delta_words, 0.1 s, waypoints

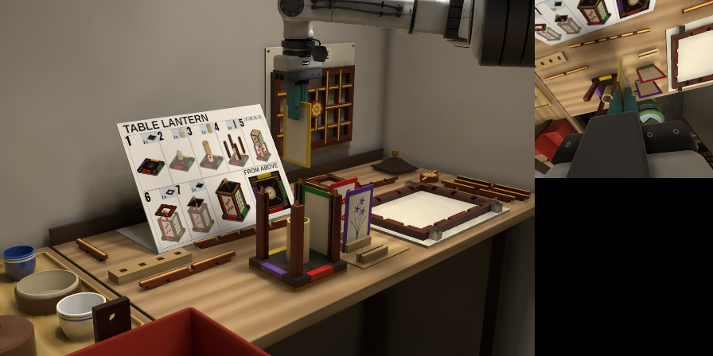R 63 216 1249, 0 100 1, 80 -1 60, 6. Base. Camera 511, 0 28 96, 100 0 0

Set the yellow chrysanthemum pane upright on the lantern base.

R left 13 up 12 near 25 tipnear 1 ccw 22 close 6 B500500500
